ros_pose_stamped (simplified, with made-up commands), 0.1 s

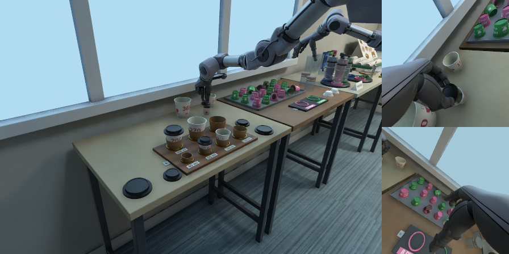R 404 -361 279, 0 0 -100, 100 0 0, 96, tips 15 -12 123, 26 105 124, 5 106 125, -16 106 122, -40 102 103. L 656 124 79, -1 -1 -100, -87 50 0, 32, tips 14 -21 125, 22 -66 125, 5 -70 126, -12 -42 56, -28 -40 51. Base. Camera -235 973 514, 69 -58 -44, -64 -77 0
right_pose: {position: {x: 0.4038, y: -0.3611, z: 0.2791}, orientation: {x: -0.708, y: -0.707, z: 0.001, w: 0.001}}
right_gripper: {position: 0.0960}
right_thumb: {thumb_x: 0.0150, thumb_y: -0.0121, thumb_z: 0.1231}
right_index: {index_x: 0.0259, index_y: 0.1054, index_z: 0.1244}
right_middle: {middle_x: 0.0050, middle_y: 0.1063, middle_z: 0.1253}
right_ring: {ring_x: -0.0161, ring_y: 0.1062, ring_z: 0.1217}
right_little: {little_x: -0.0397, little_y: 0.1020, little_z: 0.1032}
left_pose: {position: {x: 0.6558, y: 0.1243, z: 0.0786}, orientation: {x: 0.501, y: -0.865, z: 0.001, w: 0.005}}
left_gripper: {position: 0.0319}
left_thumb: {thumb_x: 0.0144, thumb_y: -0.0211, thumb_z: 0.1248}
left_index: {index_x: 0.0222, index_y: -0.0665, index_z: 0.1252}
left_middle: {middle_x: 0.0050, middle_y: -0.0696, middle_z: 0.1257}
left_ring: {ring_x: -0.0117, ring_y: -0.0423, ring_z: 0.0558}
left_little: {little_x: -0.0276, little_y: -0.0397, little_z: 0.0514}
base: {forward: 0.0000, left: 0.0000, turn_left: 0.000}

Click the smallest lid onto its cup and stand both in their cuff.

right_pose: {position: {x: 0.4034, y: -0.3611, z: 0.2791}, orientation: {x: -0.708, y: -0.707, z: 0.001, w: 0.001}}
left_pose: {position: {x: 0.6497, y: 0.1216, z: 0.0656}, orientation: {x: 0.501, y: -0.865, z: 0.001, w: 0.005}}
left_gripper: {position: 0.0166}
left_thumb: {thumb_x: 0.0156, thumb_y: -0.0317, thumb_z: 0.1228}
left_index: {index_x: 0.0222, index_y: -0.0613, index_z: 0.1238}
left_middle: {middle_x: 0.0050, middle_y: -0.0641, middle_z: 0.1238}
left_ring: {ring_x: -0.0116, ring_y: -0.0419, ring_z: 0.0561}
left_little: {little_x: -0.0274, little_y: -0.0397, little_z: 0.0513}
base: {forward: 0.0001, left: 0.0001, turn_left: 0.000}
